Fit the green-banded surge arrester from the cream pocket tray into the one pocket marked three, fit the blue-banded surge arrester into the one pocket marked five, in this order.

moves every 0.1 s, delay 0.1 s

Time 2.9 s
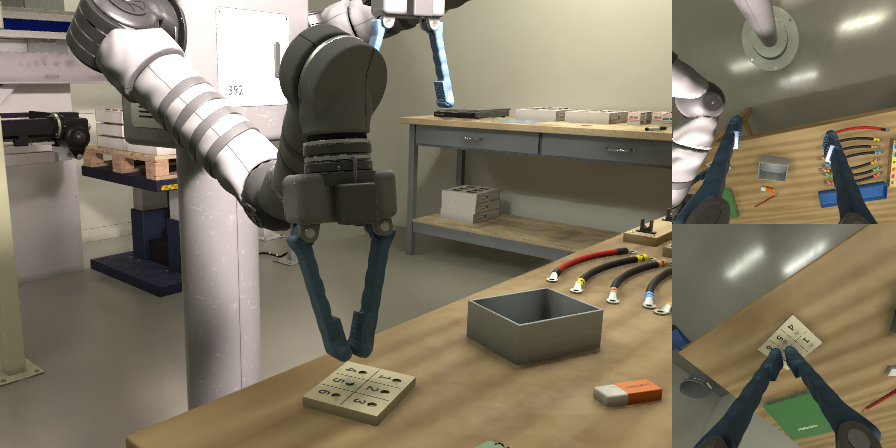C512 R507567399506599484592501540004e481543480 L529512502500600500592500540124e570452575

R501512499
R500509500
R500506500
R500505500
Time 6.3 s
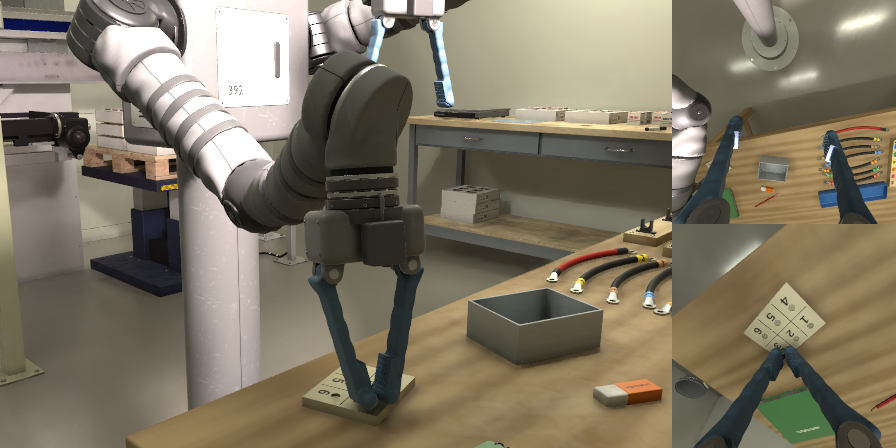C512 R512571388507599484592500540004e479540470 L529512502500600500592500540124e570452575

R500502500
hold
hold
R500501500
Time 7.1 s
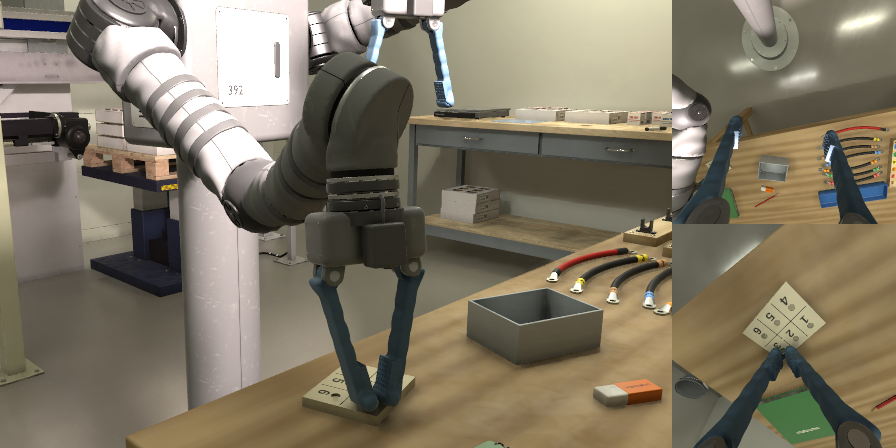C512 R512572388507599484592500540005e479540470 L529512502500600500592500540124e570452575

hold
R500500500
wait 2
R500500500500500500504
hold
R500498500
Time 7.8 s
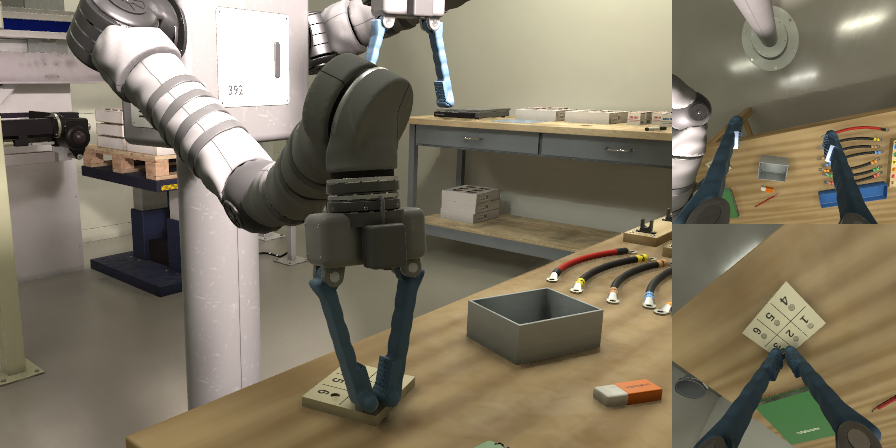C512 R512572388507599484592500540005e479540470 L529512502500600500592500540124e570452575

R500495500501500500500
R501489501503499501508
R501483502
R507478509504499502500e514482499
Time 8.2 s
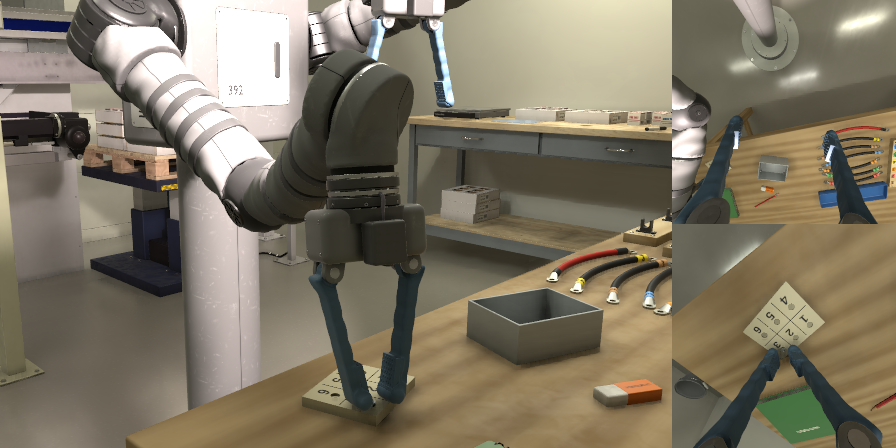C512 R512570388506599486591500540018e479538468 L529512502500600500592500540124e570452575

R517475522504500502500e525479512
R528476535504499502500e530479523
R536479544504499502500
R539482548504499502500
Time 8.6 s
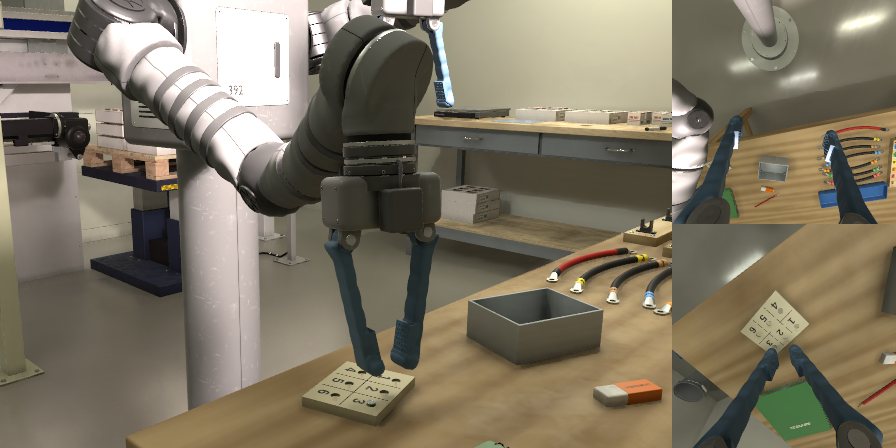C512 R517563395505599490591500541018e487532474 L529512502500600500592500540124e570452575

R541486551504500502500
R541490552504500502500
R542496552504499502500
R539500550504499502500
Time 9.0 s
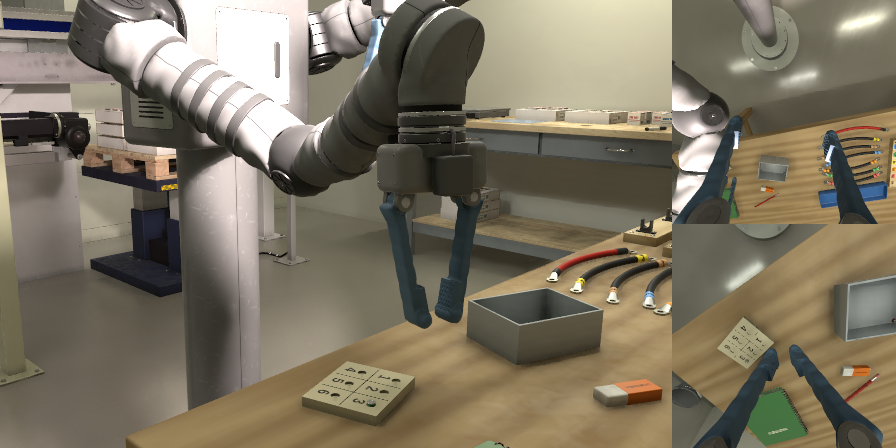C512 R530558411503600494591500541018e495528484 L529512502500600500592500540124e570452575

R536503545504499502500e508496519
R530503538504500502500e505498512
R522503529504500502500e502499505
R515502519
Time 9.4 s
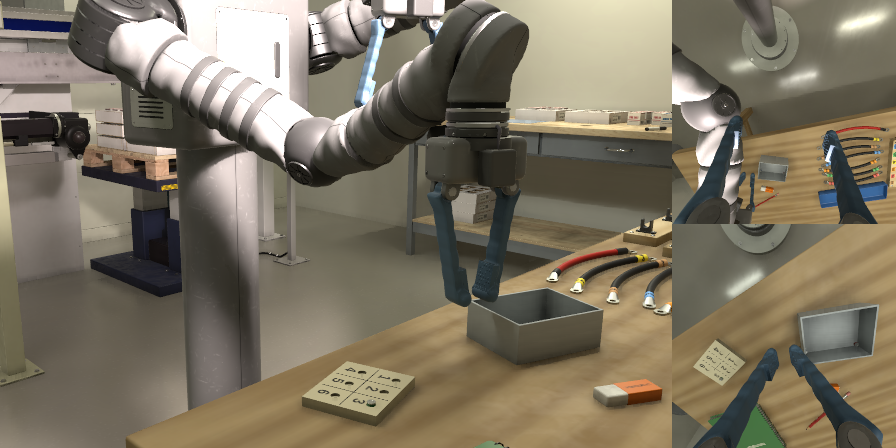C512 R542559424501600497591500542018e497527489 L529512502500600500592500540124e570452575

R508501511
hold
R501501502501499500500
hold
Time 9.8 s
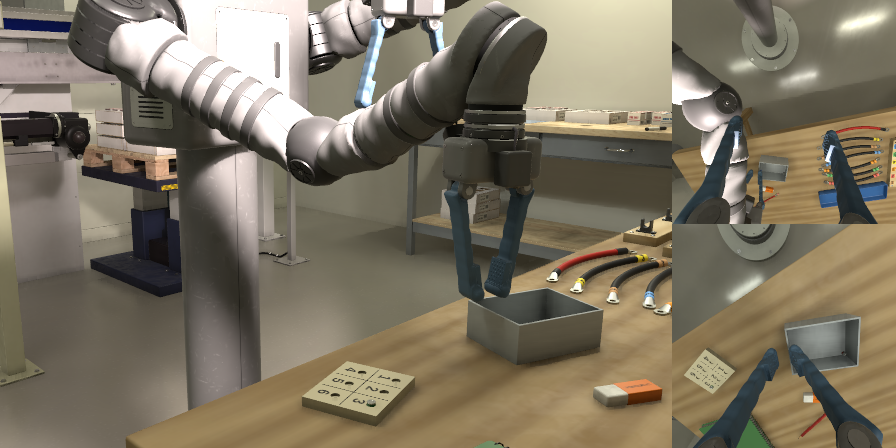C512 R544559428500600499591500542018e497527489 L529512502500600500592500540124e570452575

hold
hold
R504502498
R506507497
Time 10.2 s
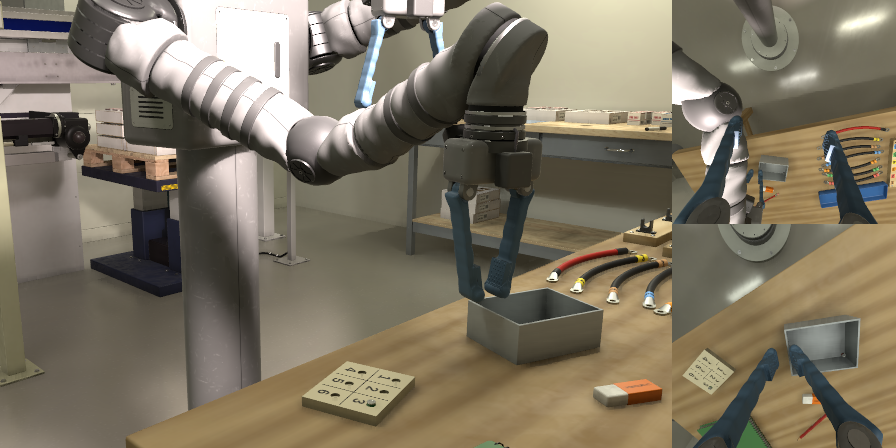C512 R545560428500600500590500543018e497527489 L529512502500600500592500540124e570452575

R507516496500501500500
R506524496
R505526498
R503524499
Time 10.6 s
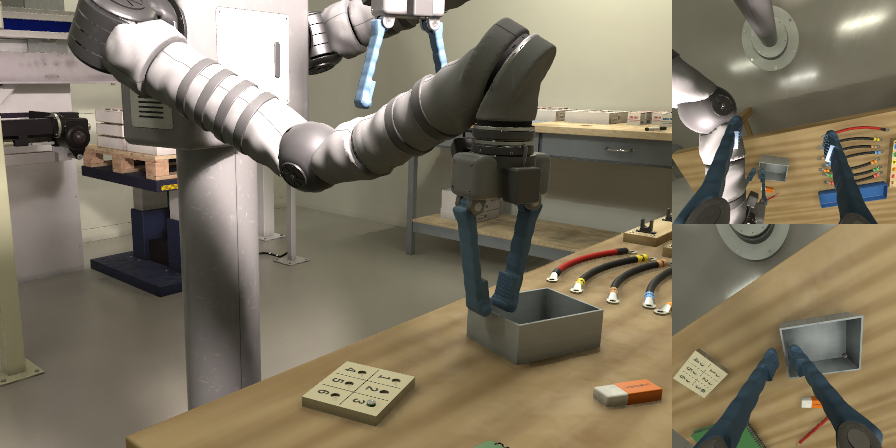C512 R547566427499600500591501542018e494529484 L529512502500600500592500540124e570452575

R502518500
R500514500
hold
hold
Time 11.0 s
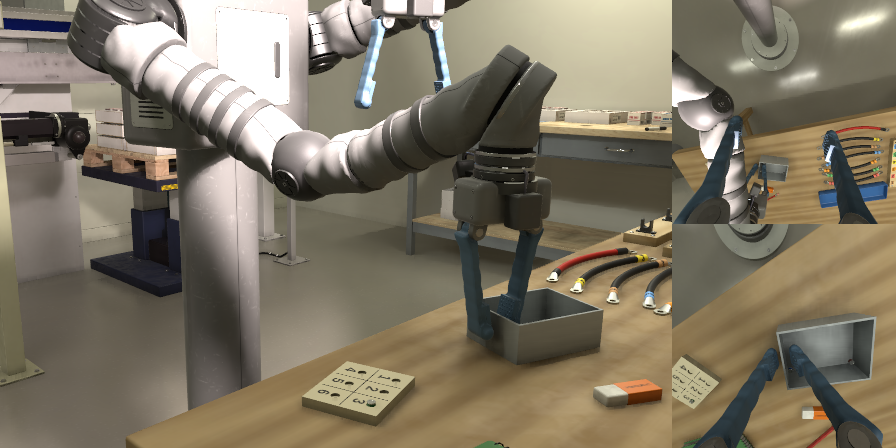C512 R547571427499600500591500542018e492532484 L529512502500600500592500540124e570452575

hold
R500500500500500500482
hold
hold
hold
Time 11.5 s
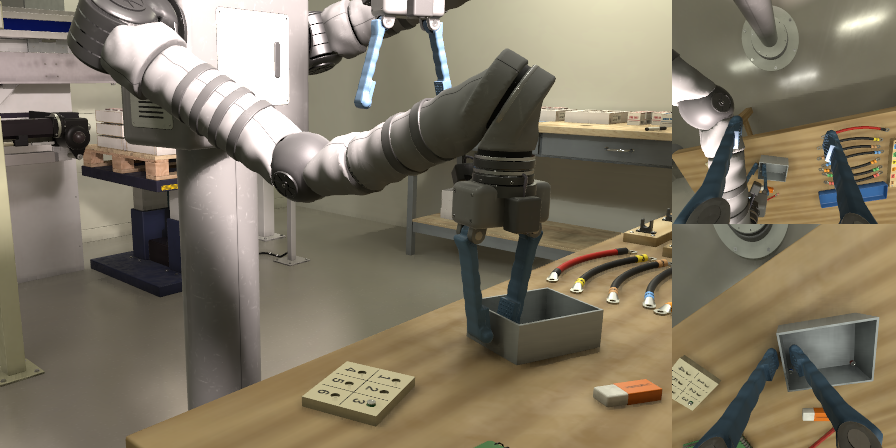C512 R547571427500600500591500542002e492532484 L529512502500600500592500540124e570452575

hold
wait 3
R501494501495500503500
R502487502491500507500
R503481503487500510500
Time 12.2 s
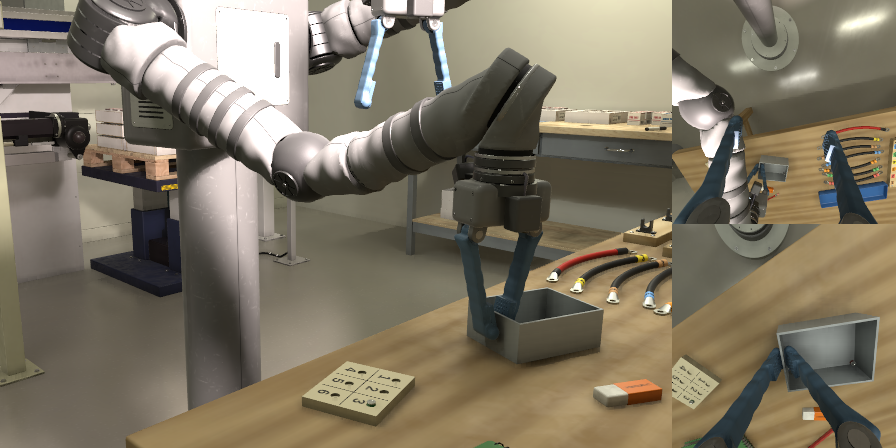C512 R547570427497600496591504542002e493531485 L529512502500600500592500540124e570452575

R504479504485500512500
R504479505485500513500
R505480506485500513500
R505480506485500512500
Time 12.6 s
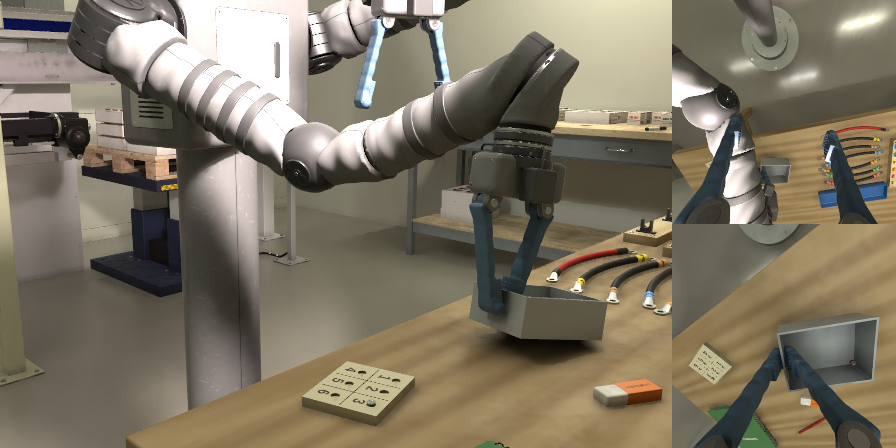C512 R548563428483597481589523540002e496528488 L529512502500600500592500540124e570452575

R506481507485500511500
R505486506489500508500
hold
hold
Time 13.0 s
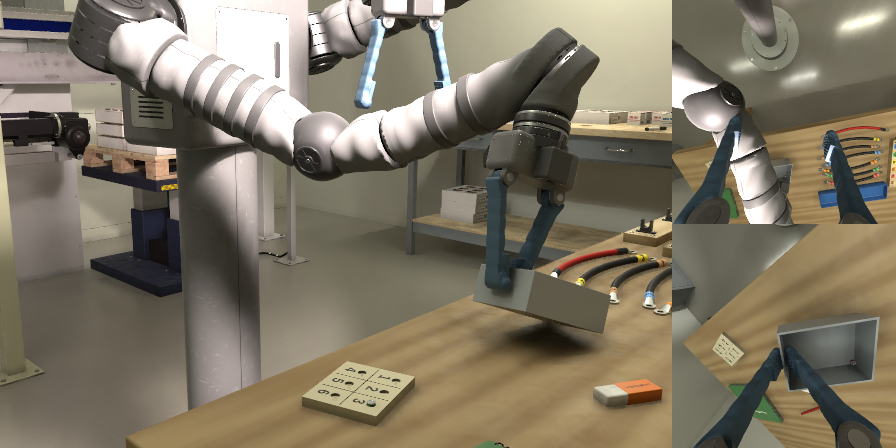C512 R550558430474591469586537536002e499525491 L529512502500600500592500540124e570452575

hold
R500499500
hold
hold
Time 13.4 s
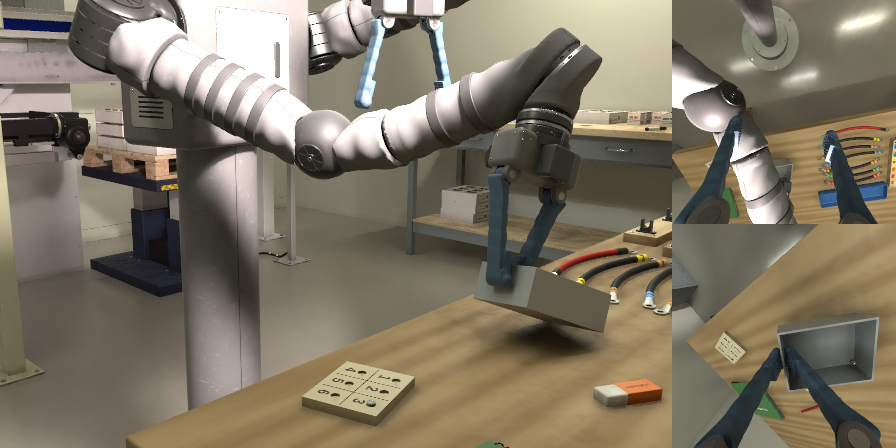C512 R550558430474591468586537536002e499525491 L529512502500600500592500540124e570452575

hold
hold
hold
hold
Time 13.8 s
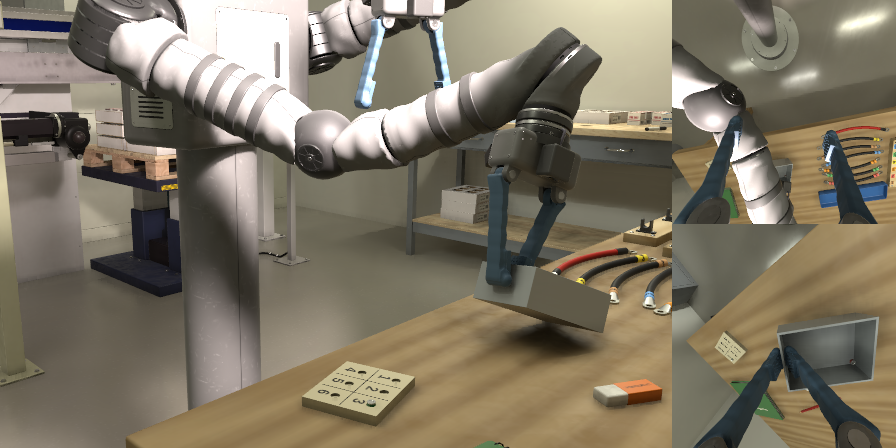C512 R550558430474591468586537536002e499525491 L529512502500600500592500540124e570452575

hold
hold
hold
hold
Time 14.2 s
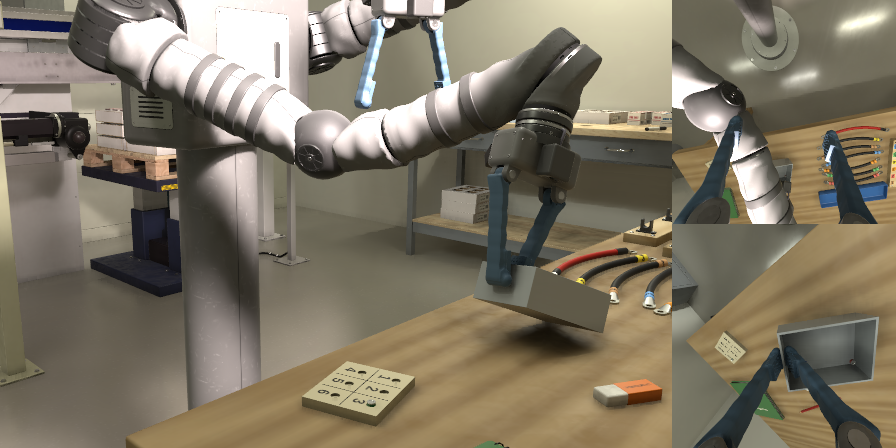C512 R550558430474591468586537536002e499525491 L529512502500600500592500540124e570452575

hold
hold
hold
hold
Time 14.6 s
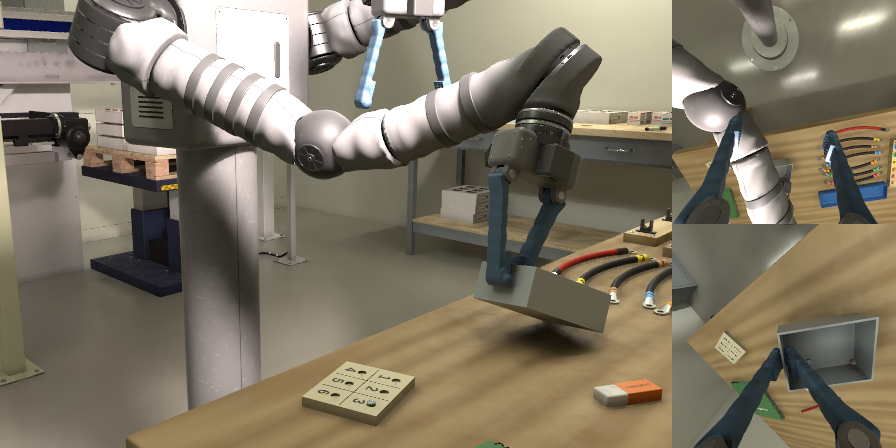C512 R550558430474591468586537536002e499525491 L529512502500600500592500540124e570452575

hold
hold
R500500500499500499500e497505497
R499502500500499498500e494509496
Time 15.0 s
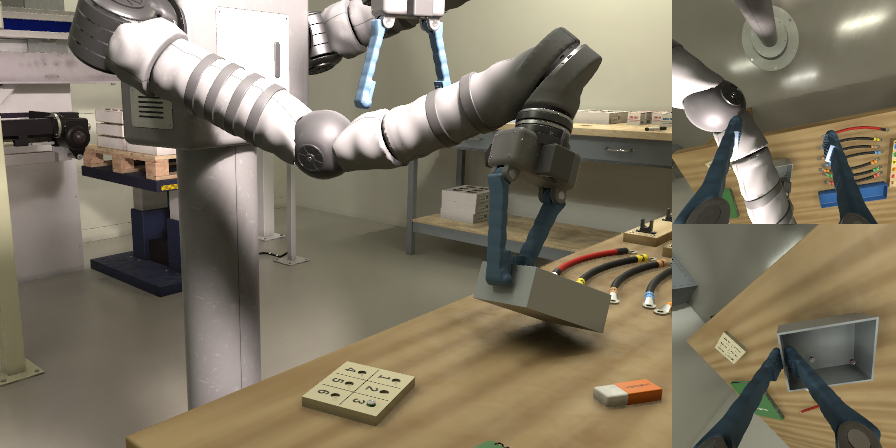C512 R550558430474591468586537536002e499525491 L529512502500600500592500540124e570452575

R497508497505499494500
R495515494511500490500
R494521492516500487500
R494523492519500486500
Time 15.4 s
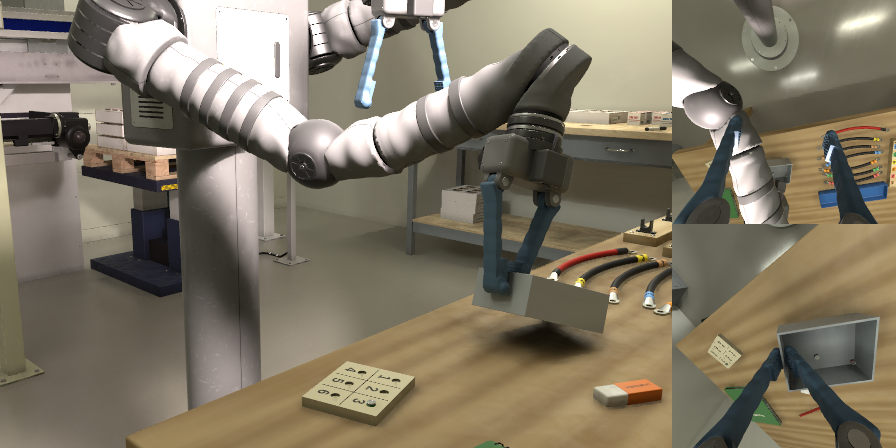C512 R549562429482595476588526539002e496529488 L529512502500600500592500540124e570452575

R494525493519500486500
R495524494519500486500
R497519496514500489500
R498512497510500493500
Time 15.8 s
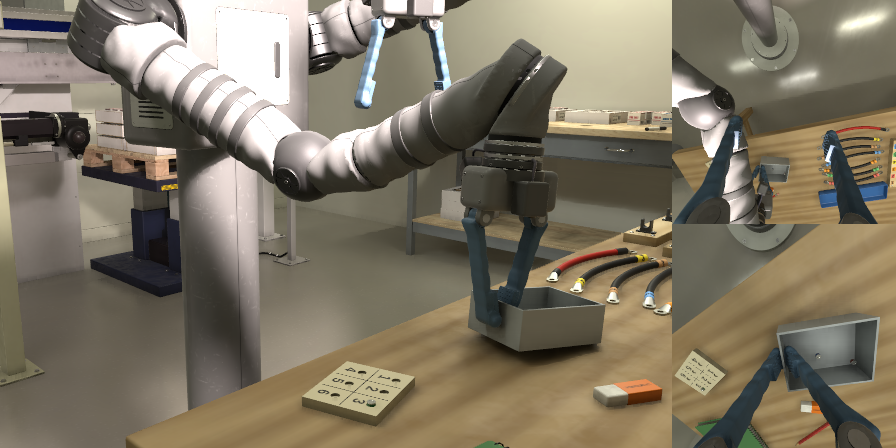C512 R547569427497600496591505542002e492532483 L529512502500600500592500540124e570452575

R499506499505500496500
hold
hold
hold
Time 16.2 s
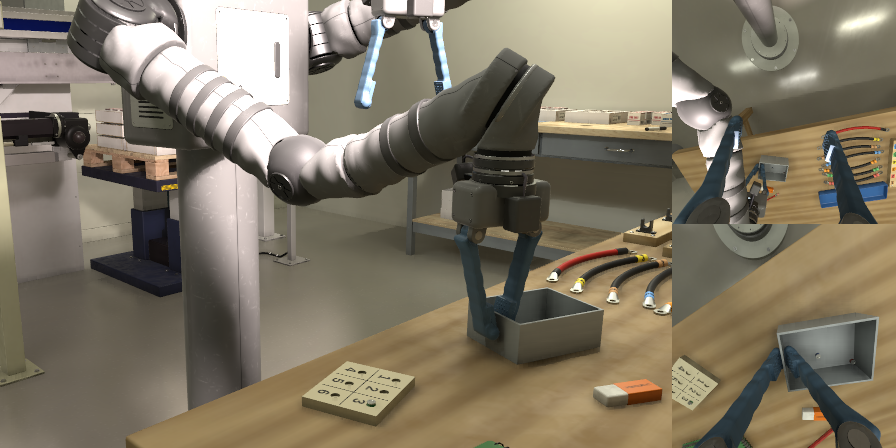C512 R547571427500600500591500542002e491533482 L529512502500600500592500540124e570452575

hold
R500500500500500500510
R500500500500500500506
hold
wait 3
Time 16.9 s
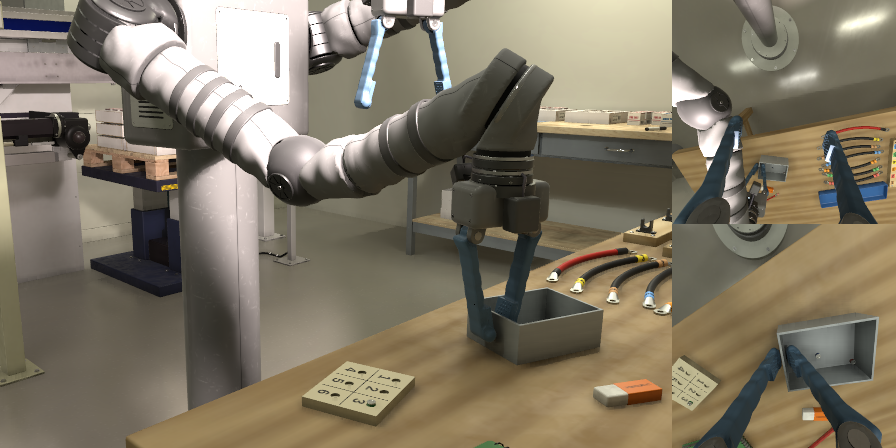C512 R547571427500600500591500542012e491533482 L529512502500600500592500540124e570452575

R500496500
R500488500
R501480500499500500500
R503474500498499499500
R509476501497497498500e505492498
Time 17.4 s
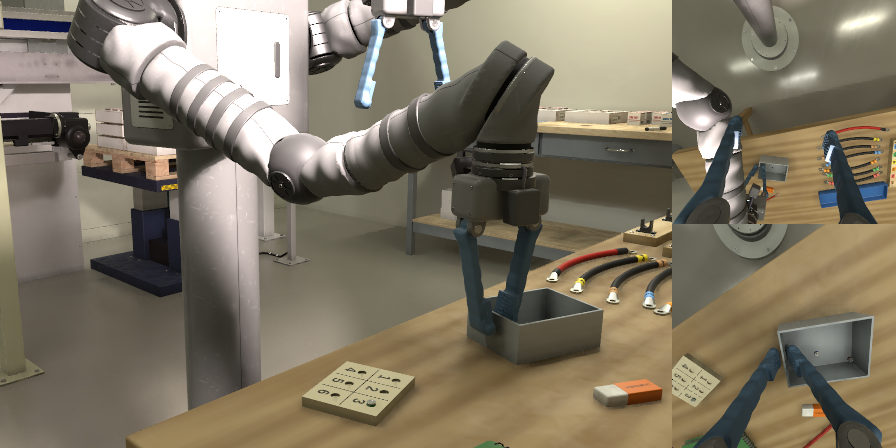C512 R547567427500600500591500542012e492531483 L529512502500600500592500540124e570452575

R518484501495496498500
R526492502494495497500
R531498502494495497500
R531502503494494496500
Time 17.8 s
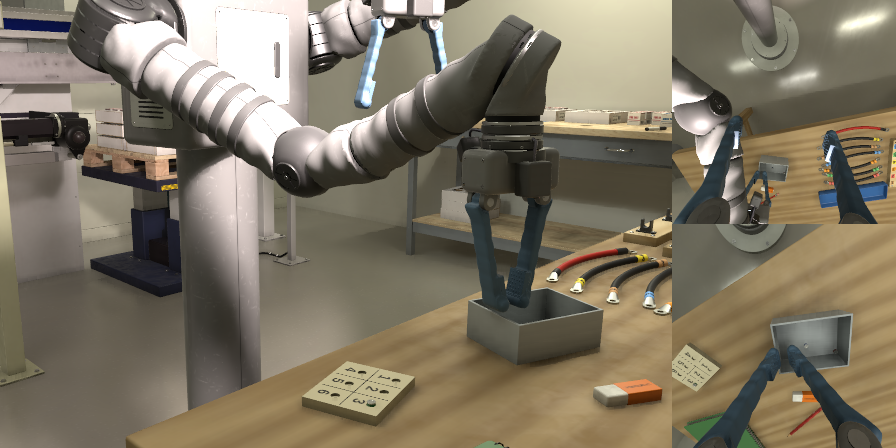C512 R553562427503600495589500546012e494528482 L529512502500600500592500540124e570452575

R528506502493494495500
R521514502493495495500
R513520501494496496500
R507522500496497497500
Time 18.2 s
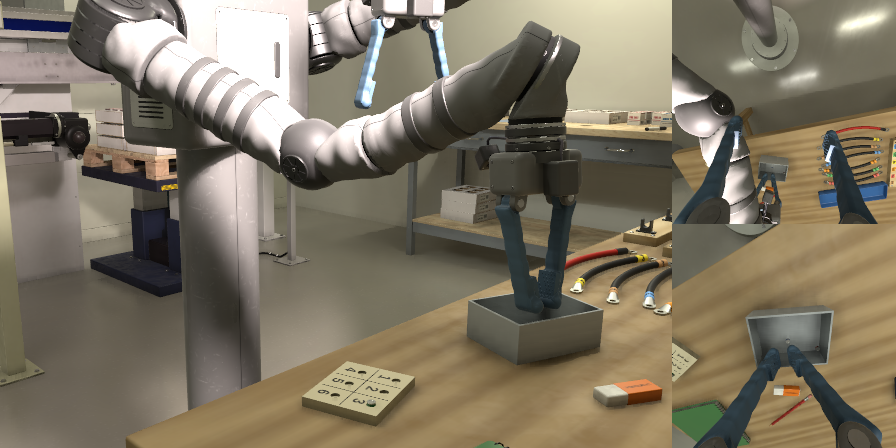C512 R561564428507599488586500551012e495528485 L529512502500600500592500540124e570452575

R503519500
R501514501
hold
R500504500
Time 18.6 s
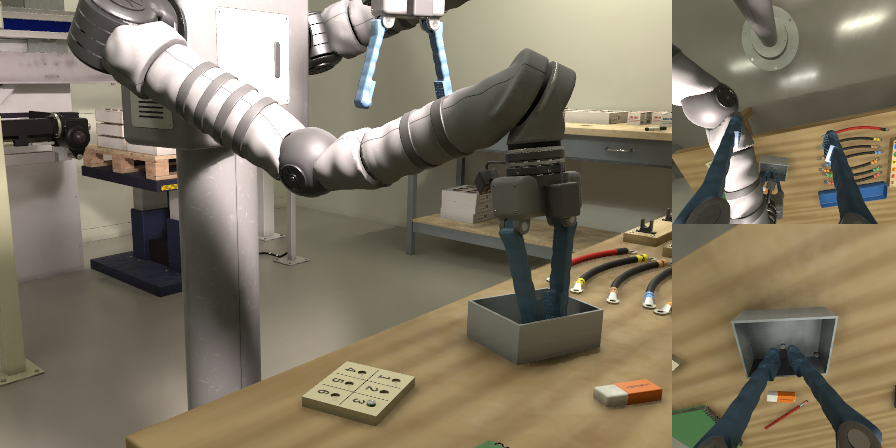C512 R562570428509599486585500553012e494531487 L529512502500600500592500540124e570452575

hold
hold
hold
hold
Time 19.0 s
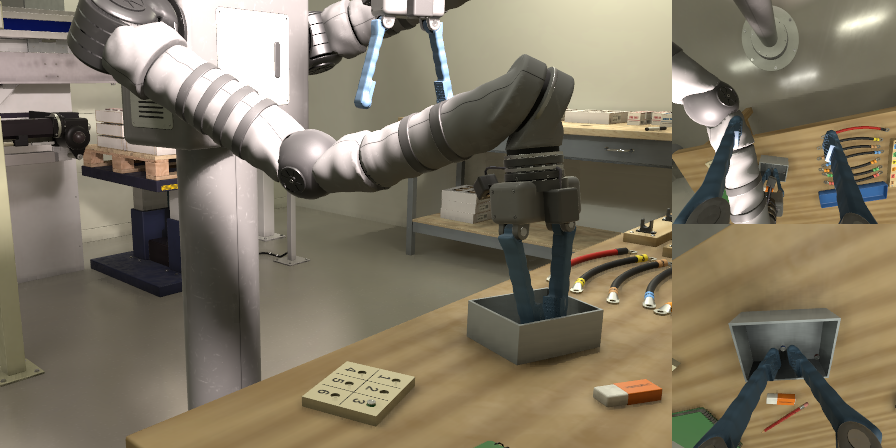C512 R562571428509599486585500553012e494531488 L529512502500600500592500540124e570452575

R500503500e497503496
R500506500e495505495
R499508500e494506494
R499507500e494506494
hold
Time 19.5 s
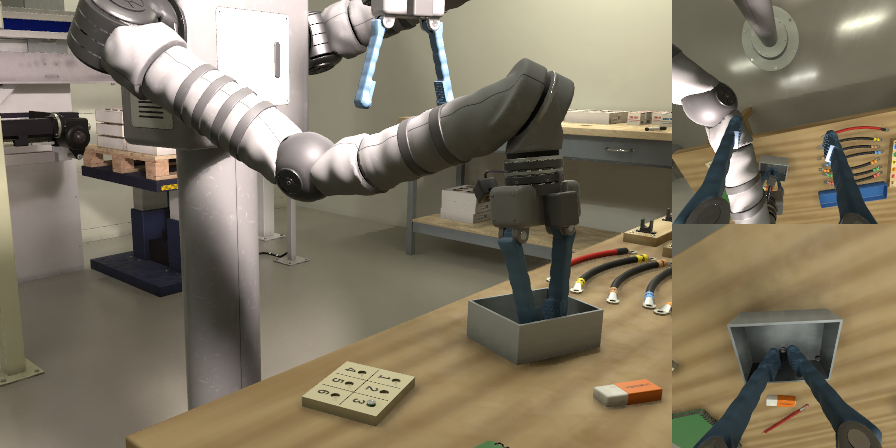C512 R562572428509599485585500553012e492533486 L529512502500600500592500540124e570452575

hold
hold
R501500500500500500488
hold
R500500500
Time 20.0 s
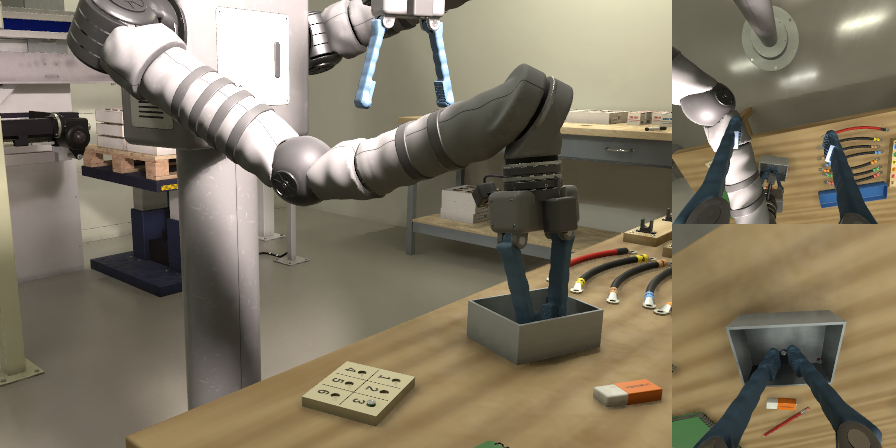C512 R562573428509599485585500553012e492533485 L529512502500600500592500540124e570452575

hold
hold
hold
hold
hold
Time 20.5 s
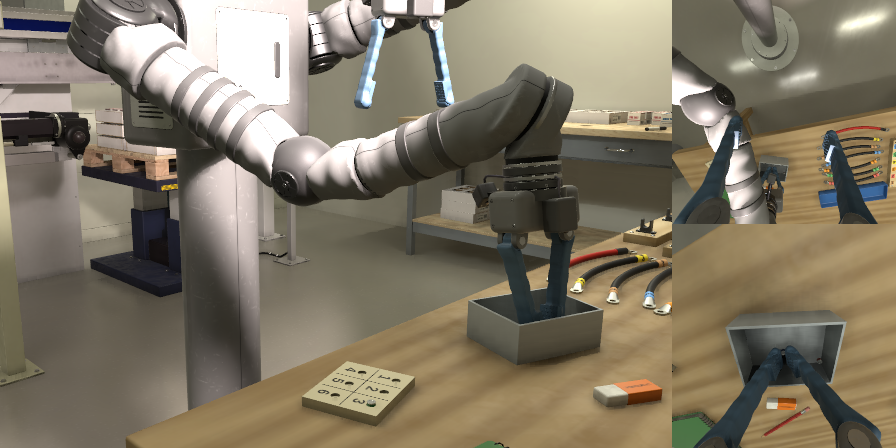C512 R562573428509599485585500553005e492533485 L529512502500600500592500540124e570452575

R500496500
R500490500
R501481500
R499474500
R490468495
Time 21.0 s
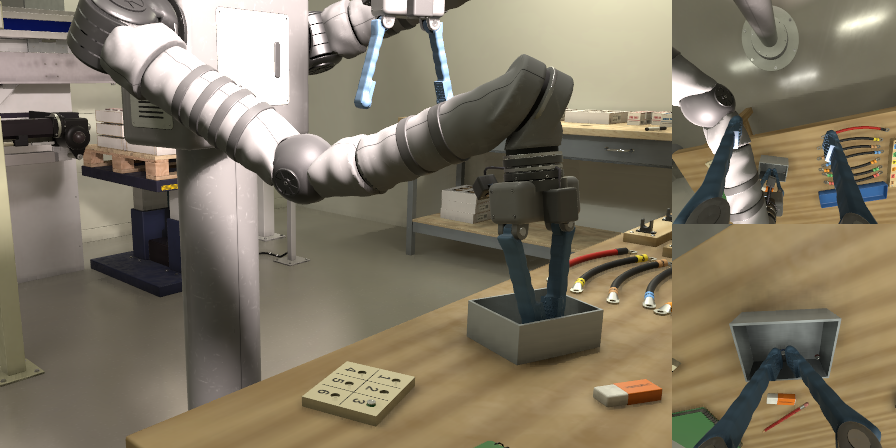C512 R562569428509598485585500553005e493532485 L529512502500600500592500540124e570452575

R479466489e494500484
R465473480e485509479
R453485474e477517476
R446494470e477520483
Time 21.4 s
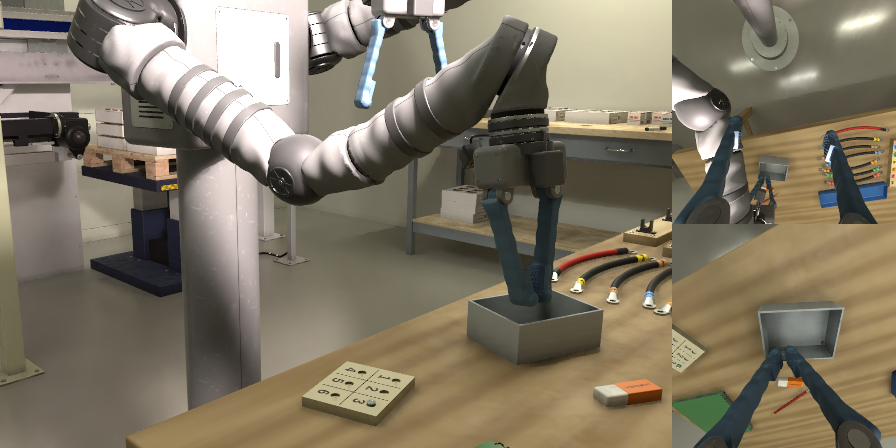C512 R553560423510598485585500553005e489534480 L529512502500600500592500540124e570452575

R443498468e486517496
R441500467e498509510
R440503468500500501500e503505514
R439509469e499506509
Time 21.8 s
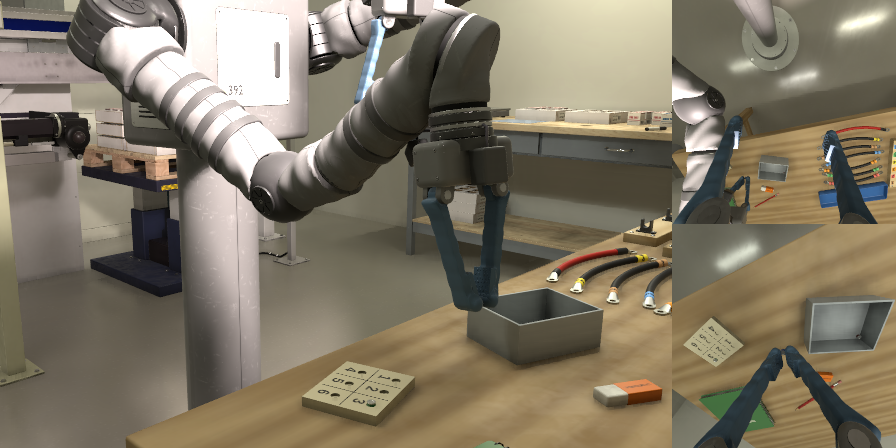C512 R535559413511598486584498554005e486538480 L529512502500600500592500540124e570452575

R439513469e497507504
R440516469e495506500
R443518469
R453520475
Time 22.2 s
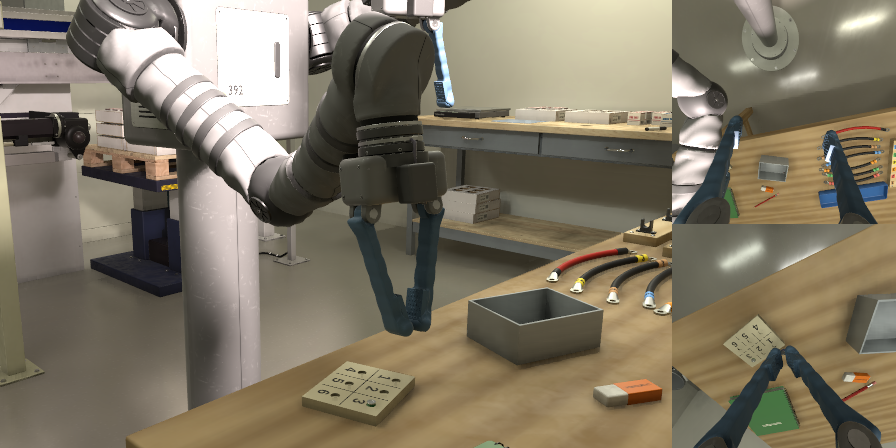C512 R516563404510598485584499553005e484540481 L529512502500600500592500540124e570452575

R465521482
R480519490
R490516495
R496512498
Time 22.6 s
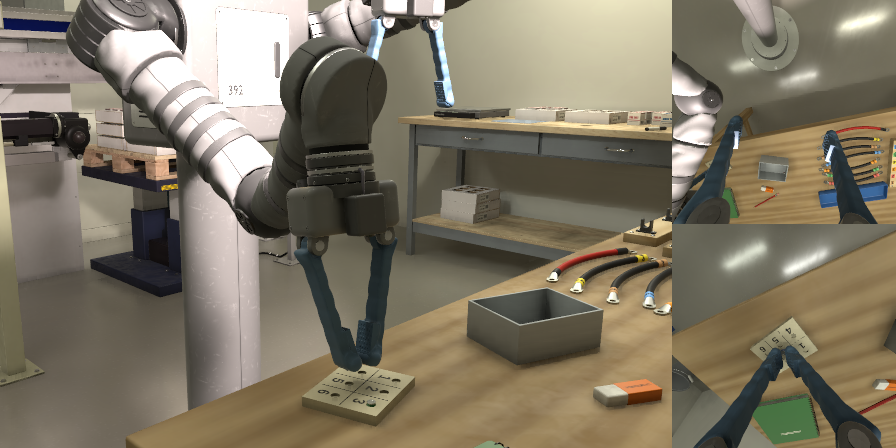C512 R508569399509598485585500553005e480544479 L529512502500600500592500540124e570452575

R499509499
hold
hold
hold
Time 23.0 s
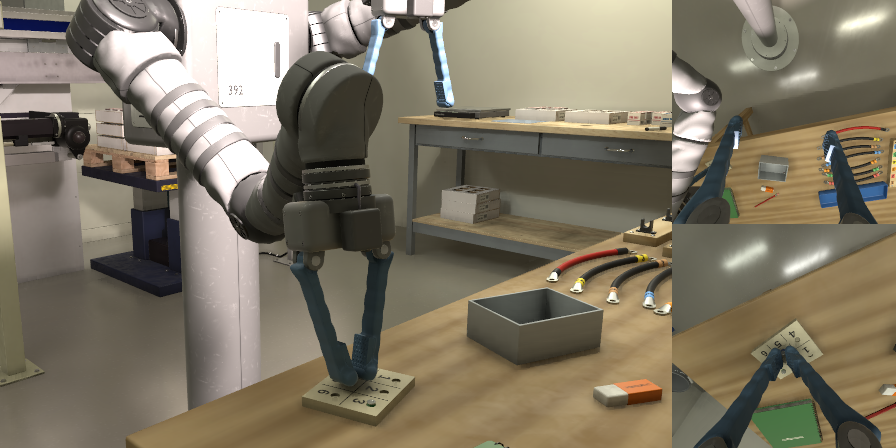C512 R507571399509598485585500553005e479546479 L529512502500600500592500540124e570452575

hold
R499501500
R499502501
hold
R500502501
R500502500
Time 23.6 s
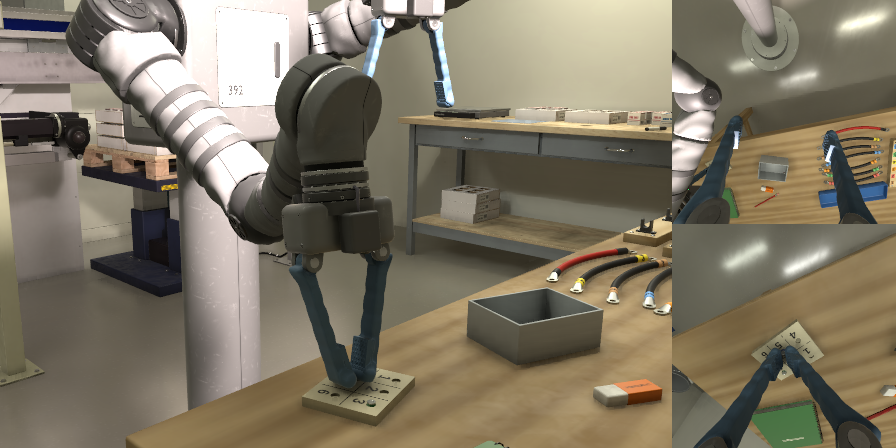C512 R507572399509598485585500553005e478546479 L529512502500600500592500540124e570452575

hold
hold
hold
R500501500500500500510
R500500500500500500505
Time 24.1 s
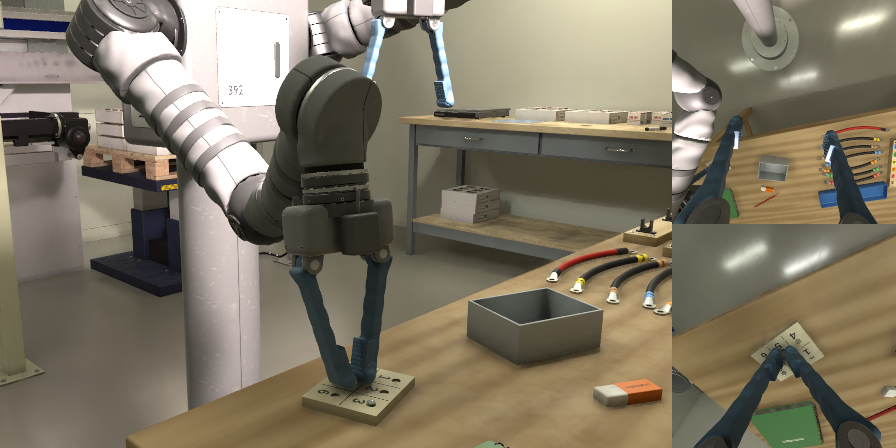C512 R507572399509598485585500553005e478546479 L529512502500600500592500540124e570452575

R500500500
hold
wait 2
R500499500
R500496500
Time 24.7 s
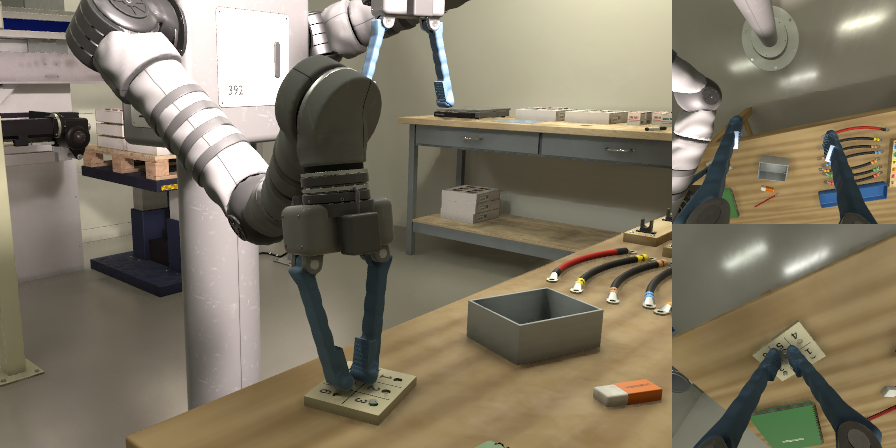C512 R507572399509598485585500553011e478546479 L529512502500600500592500540124e570452575

R500491500500500500529
R500485500
R499475502e519482503
R497463505e533469511
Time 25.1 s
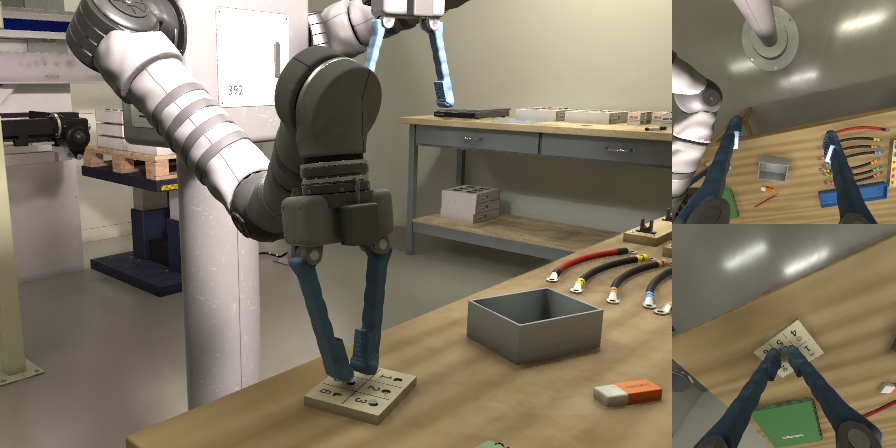C512 R507568399509598485585500553024e481544479 L529512502500600500592500540124e570452575

R495458509
R494463510
R495474508
R497485505
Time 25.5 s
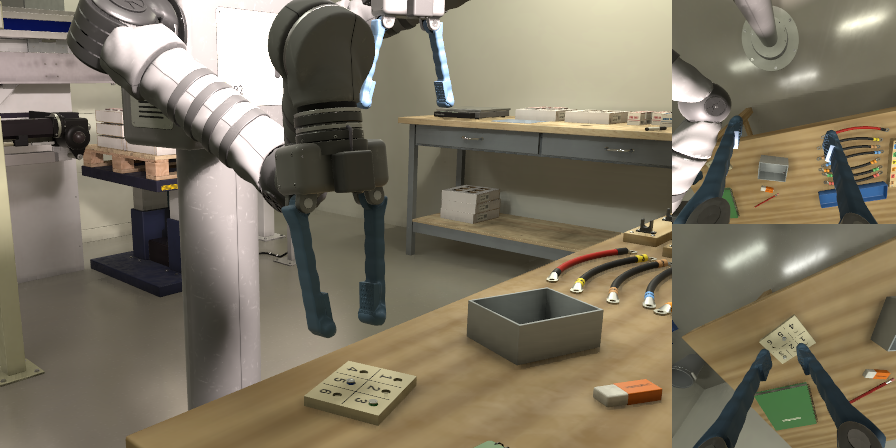C512 R506556402510598485585499553040e491534483 L529512502500600500592500540124e570452575

hold
hold
hold
hold
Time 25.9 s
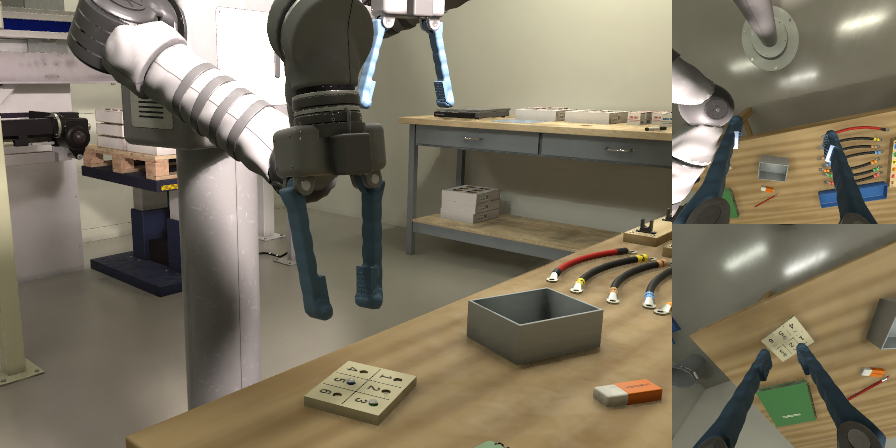C512 R505555402509598485585500553040e492532484 L529512502500600500592500540124e570452575

hold
hold
hold
hold
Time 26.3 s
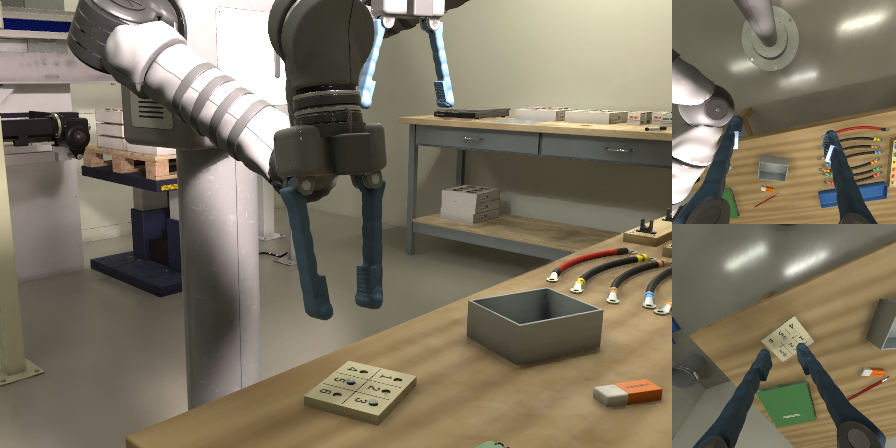C512 R505555402509598485585500553040e492532484 L529512502500600500592500540124e570452575

hold
hold
hold
hold
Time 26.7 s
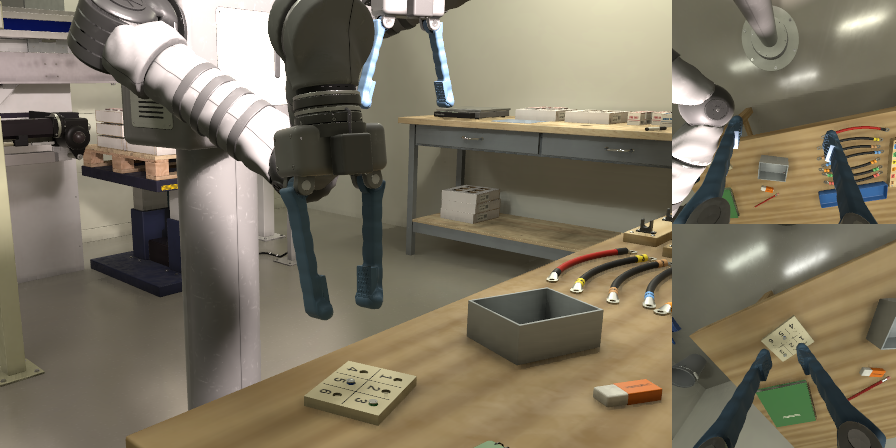C512 R505555402509598485585500553040e492532484 L529512502500600500592500540124e570452575

done
